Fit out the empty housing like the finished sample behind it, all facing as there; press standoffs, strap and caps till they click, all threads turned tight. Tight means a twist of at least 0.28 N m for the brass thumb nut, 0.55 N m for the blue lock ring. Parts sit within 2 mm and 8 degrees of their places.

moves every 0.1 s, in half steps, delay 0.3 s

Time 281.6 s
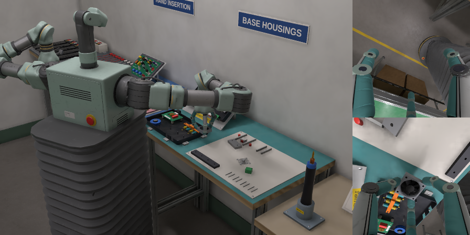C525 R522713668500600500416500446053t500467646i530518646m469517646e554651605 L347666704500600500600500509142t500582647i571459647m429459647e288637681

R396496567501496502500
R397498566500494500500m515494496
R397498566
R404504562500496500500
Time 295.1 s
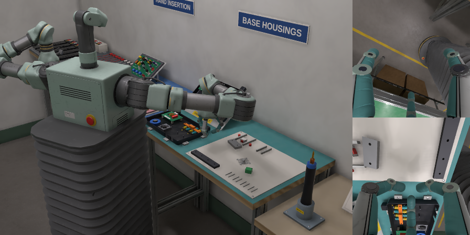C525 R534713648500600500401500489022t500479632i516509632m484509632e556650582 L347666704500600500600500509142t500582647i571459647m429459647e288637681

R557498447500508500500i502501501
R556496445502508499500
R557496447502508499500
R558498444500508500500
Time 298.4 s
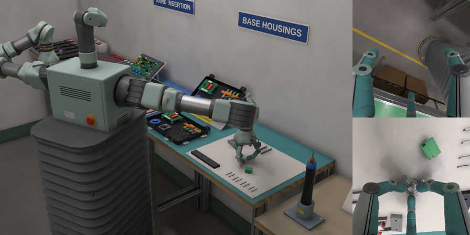C525 R567728618500600500400500506023t500480632i517510632m483510633e550643554 L347665704500600500600500509142t500582647i571459647m429459647e288637681

hold
hold
Rt500504500i496498500m504497500
Rt500505500
Ri496498500m504497500
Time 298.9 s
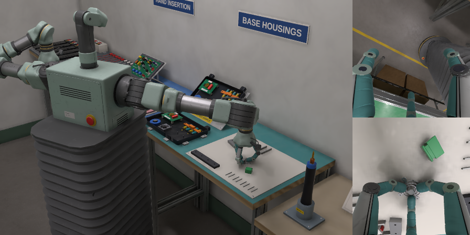C525 R567730618500600500400500506023t500480632i517510632m483510633e550644554 L347665704500600500600500509142t500582647i571459647m429459647e288637681

Rt500504500i496498500m504497500
Rt500504500i496498500m504498500
Rt500499500i496497500m504498500
Rt500500499i499499499m501500499
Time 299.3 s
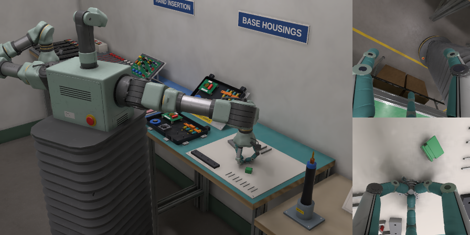C525 R567730618500600500400500506013t500485632i513508632m488507633e550644554 L347666704500600500600500509142t500582647i571459647m429459647e288637681

Rt500502498i497498497m504498497
Rt500506497i494497495m506497495
hold
R499496498t500504498
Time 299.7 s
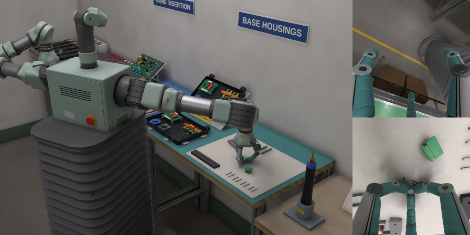C525 R567730618500600500400500506010t500486632i512507632m489506632e550644554 L347666704500600500600500509142t500582647i571459647m429459647e288637681

R499484498
R497470499
R495448503500498500500
R487432510500496500500
R465428531500494500500
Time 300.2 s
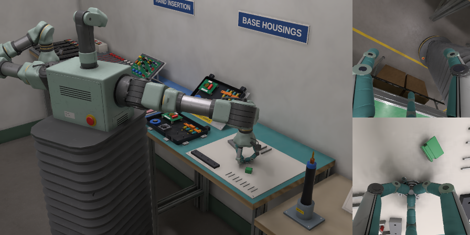C525 R567728618500600500400500506009t500487632i511507632m490506632e550643554 L347665704500600500600500509142t500582647i571459647m429459647e288637681

R439436553500492500500
R418458573500490500500
R408480583500488500500e523524573
R403494586500488500500e522528592
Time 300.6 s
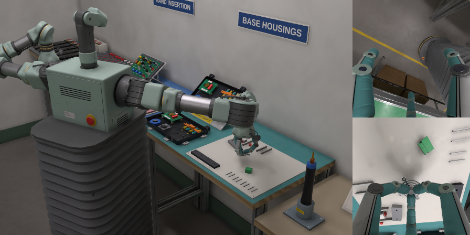C525 R563717621500600500400500503009t500487632i511507632m490506632e551642555 L347665704500600500600500509142t500582647i571459647m429459647e288637681

R403498586500486500500
R402498585500486500500
R402498585501486502500
R402498585501486502500
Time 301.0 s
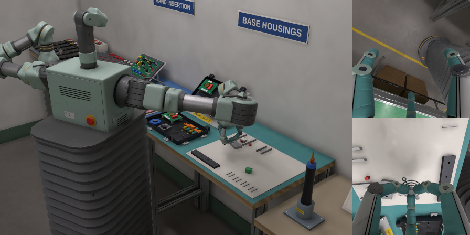C525 R544713639501600500400501494009t500487632i511507632m490506632e555647570 L347666704500600500600500509142t500582647i571459647m429459647e288637681

R402498585501484502500
R402498585500484500500
R403498586500486500500
R403498586500486500500
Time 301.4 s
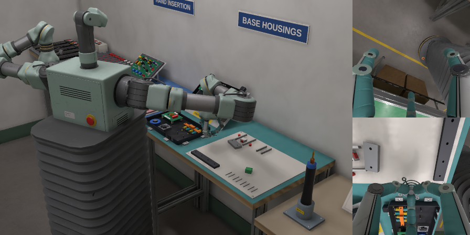C525 R528713653500600500401500486009t500487632i511507632m490506632e555653592 L347666704500600500600500509142t500582647i571459647m429459647e288637681

R403498586501486502500
R403498584501486502500
R403498584503488501500
R403498584502488499500
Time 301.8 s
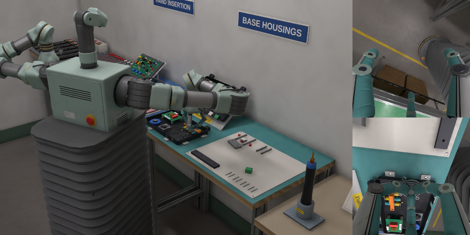C525 R509713670500600500403500477009t500487632i511507632m490506632e550657616 L347666704500600500600500509142t500582647i571459647m429459647e288637681

R407504582500488500500
R419520572500490500500
R436536557501492502500
R461544533
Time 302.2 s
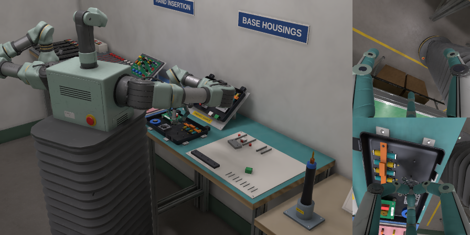C525 R491713686500600500405500469009t500487632i511507632m490506632e538658638 L347666704500600500600500509142t500582647i571459647m429459647e288637681

R484540512
R498524501
hold
hold
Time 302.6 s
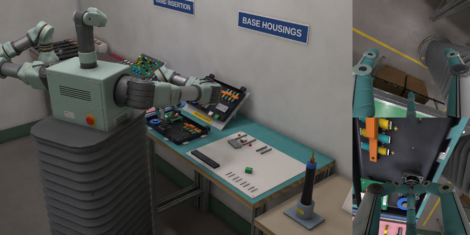C525 R480721697500600500407500464009t500487632i511507632m490506632e530663647 L347666704500600500600500509142t500582647i571459647m429459647e288637681

hold
hold
Rm505496497
hold
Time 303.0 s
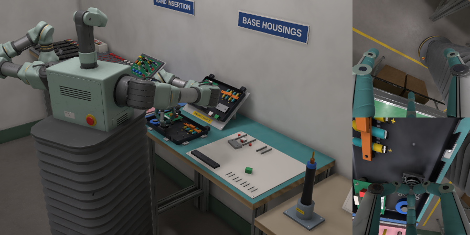C525 R480723697500600500407500464009t500487632i511507632m490506632e530664646 L347666704500600500600500509142t500582647i571459647m429459647e288637681

R502498496
hold
hold
R501496497
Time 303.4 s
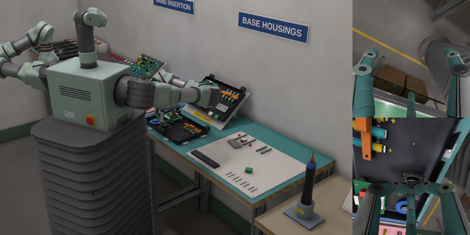C525 R480723697500600500407500464009t500487632i511507632m490505632e530664646 L347666704500600500600500509142t500582647i571459647m429459647e288637681

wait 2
R500498496502496499500
R500500496504494500500
R500506496
R501512497
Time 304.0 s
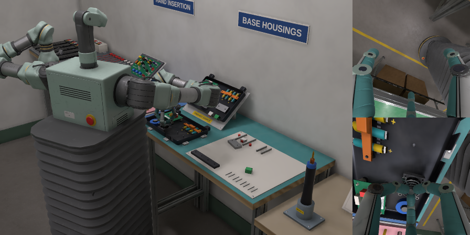C525 R480722696500600500407500464009t500487632i511507632m490505632e530664646 L347666704500600500600500509142t500582647i571459647m429459647e288637681

R501514497
R502512499
R501508497
hold
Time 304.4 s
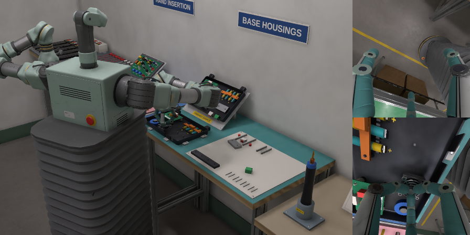C525 R480725696500600502407500462009t500487632i511507632m490505632e531665645 L347666704500600500600500509142t500582647i571459647m429459647e288637681

hold
hold
hold
Rt500502499i498498499m503498498
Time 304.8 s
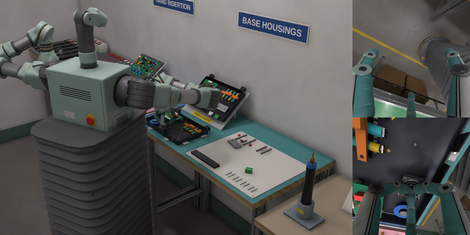C525 R480726696500600502407500462011t500486632i512507632m489506633e530666645 L347666704500600500600500509142t500582647i571459647m429459647e288637681

Rt500501500i499500500m501500500
Rt500498500i501501500m499501500
Rt500497500i503502500m498501500
Rt500496500i504502500m496502500
Rt500496500
Rt500498500
Ri502501500
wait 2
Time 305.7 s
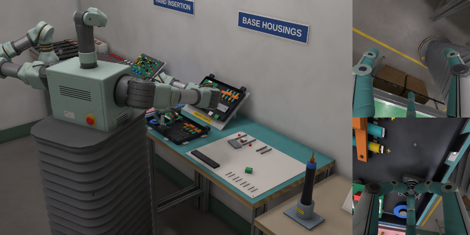C525 R480726696500600502407500462019t500482632i515509632m486508632e530666645 L347666704500600500600500509142t500582647i571459647m429459647e288637681

R501494497m499501500
R501486497
R501476497i499500500m498501500
R499466498i500500501
R500460500m499501500
R502456499t500499500
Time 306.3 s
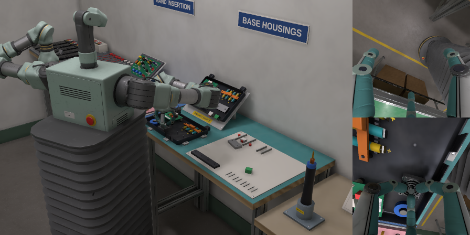C525 R480724696500600502408500462021t500482632i516510632m484509633e531665645 L347666704500600500600500509142t500582647i571459647m429459647e288637681

R501460497
R501464497
R501476497
R501486497
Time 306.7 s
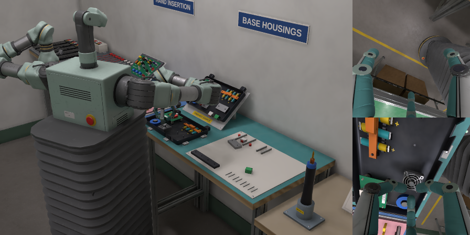C525 R480716696500600502407501462022t500481632i516510633m484509633e532660646 L347666704500600500600500509142t500582647i571459647m429459647e288637681

hold
hold
hold
Rt500498502i502501502m498501502
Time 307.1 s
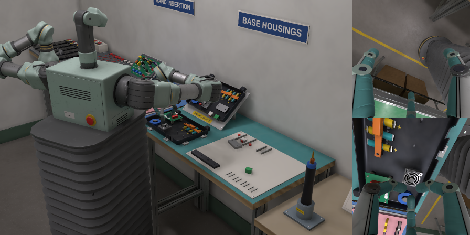C525 R480714696500600502407500462022t500481632i516510633m484509633e532658647 L347666704500600500600500509142t500582647i571459647m429459647e288637681

Rt500485511i514508511m486508511
Rt500462517i534519517m467519517
Rt500447512i547527512m453527512
Rt500458503i541523502m459524502
Rt500473497
Rm490506497
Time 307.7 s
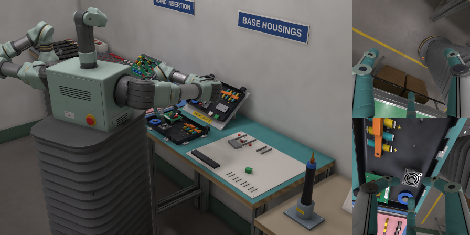C525 R480714696500600502407500462093t500445650i547527650m453527650e532658647 L347666704500600500600500509142t500582647i571459647m429459647e288637681

hold
hold
R502494496t500512500i493496500m508495500
R504490495t500513500i489494500m511494500
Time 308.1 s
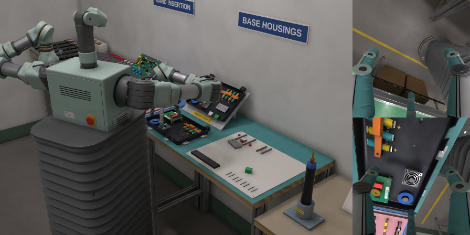C525 R480714696500600502407500462142t500418647i570540647m429541647e532658647 L347666704500600500600500509142t500582647i571459647m429459647e288637681

R514490492500498500500t500511500i490494500m510494500
R525494487500496500500t500507499i491495499m509495499
R536498483500494500500t500505500i490495500m510494500
R543498479500494500500t500505500i490494500m510494500
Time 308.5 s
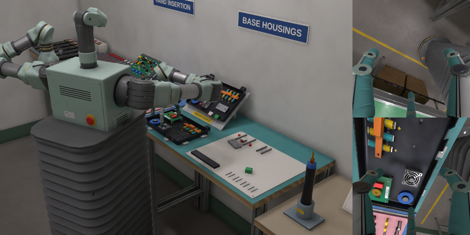C525 R482713696500600502408500461122t500431647i560534647m440535647e532658646 L347666704500600500600500509142t500582647i571459647m429459647e288637681

R550498475500492500500t500506500i489494500m511494500
R555496472500490500500t500507500i490494500m510494500
R560496471500490500500t500508500i490494500m510494500
R563498469500488500500t500508500i490494500m510494500
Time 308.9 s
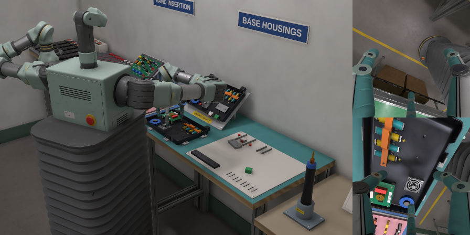C525 R490713692500600502410500457098t500439647i547527647m453527647e537657640 L347666704500600500600500509142t500582647i571459647m429459647e288637681

R563498469500488500500t500508500i490494500m510494500
R563498469500486500500t500509500i490494500m510494500
R564496471499486498500t500509500i490494500m511494500
R564498471499486498500t500511500i489494500m511494500
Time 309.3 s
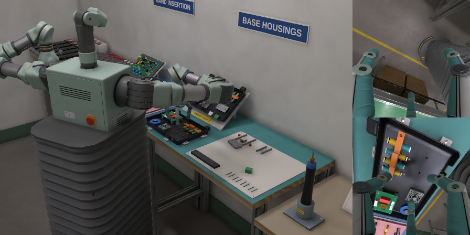C525 R500713687499600502413500451076t500447647i537521647m463521647e544655631 L347666704500600500600500509142t500582647i571459647m429459647e288637681

R566498470499486498500t500512500i489494500m511494500
R565498468500486500500t500512500i489494500m511494500
R565498468500484500500t500513500i490494500m510494500
R563498469500484500500t500513500i495497500m505497500
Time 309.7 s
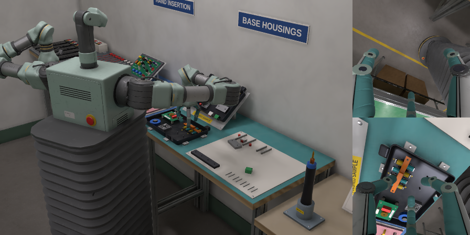C525 R513713681500600501418501442045t500462647i523514647m477513647e549652621 L347666704500600500600500509142t500582647i571459647m429459647e288637681

R563498469500484500500t500513500i496498500m504498500
R563496469500484500500t500504499i495497498m505497498
R565496468499484498500t500512495i483490491m517490491
R563498469499484498500t500504498i496498498m504498498
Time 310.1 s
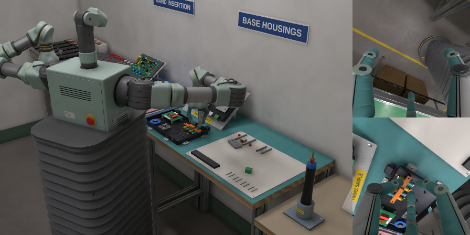C525 R524713677499600501424500435025t500477647i516510647m484509647e553650611 L347666704500600500600500509142t500582647i571459647m429459647e288637681

R563498469500484500500t500512496i489494494m511494494
R563498469500484500500t500497503i508505504m492505504
R563498469500484500500t500499501i501501501m499501501
R563498469499484498500t500496503i508505504m492505504
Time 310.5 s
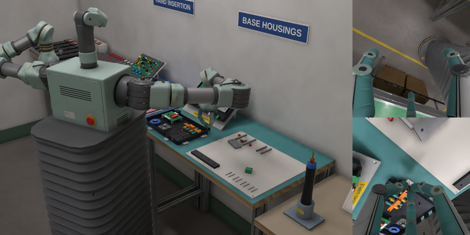C525 R536713671500600501431500428005t500486644i507504643m493504643e555647603 L347666704500600500600500509142t500582647i571459647m429459647e288637681

R564498471499484498500i505503502
R564496471500486500500t500499501
R563498469500486500500
R563498469500486500500
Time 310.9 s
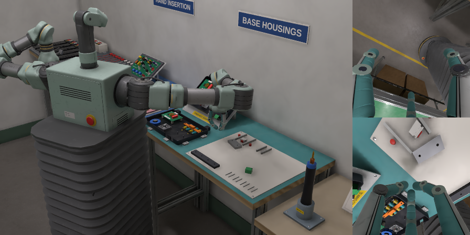C525 R548713666500600500439500421015t500484646i513507646m487507646e556646596 L347666704500600500600500509142t500582647i571459647m429459647e288637681

R563498469499486498500
R561496470501486497500
R563498469501486497500
R563500469500488500500
